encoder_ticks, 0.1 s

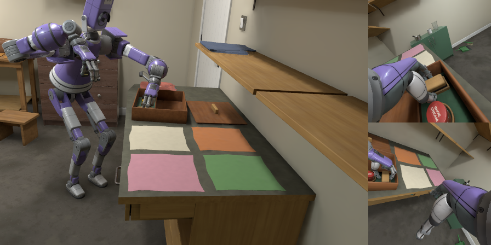R joints 127 71 -66 115 77 -87 42, 515 -293 223, 0 0 -100, 100 0 0, 96, tips 15 -12 123, 21 106 124, 4 106 125, -13 107 122. L joints 106 19 -71 71 79 -52 1, 644 -54 47, -3 -22 -98, -68 72 -14, 37, tips 14 -20 124, 24 -72 125, 6 -72 124, -10 -43 56. Torso joints 313. Base. Camera 1690 -1075 585, -56 73 -38, 77 64 9
3488,2856,1300,3356,2921,1059,2524,96,15,-12,123,21,106,124,4,106,125,-13,107,122,3258,2265,1244,2855,2949,1461,2058,37,14,-20,124,24,-72,125,6,-72,124,-10,-43,56,313,0,0,2048

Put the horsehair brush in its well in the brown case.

3488,2856,1300,3356,2921,1059,2524,96,15,-12,123,21,106,124,4,106,125,-13,107,122,3259,2265,1244,2855,2950,1459,2058,38,14,-20,124,24,-72,125,6,-73,124,-10,-43,56,313,0,0,2048
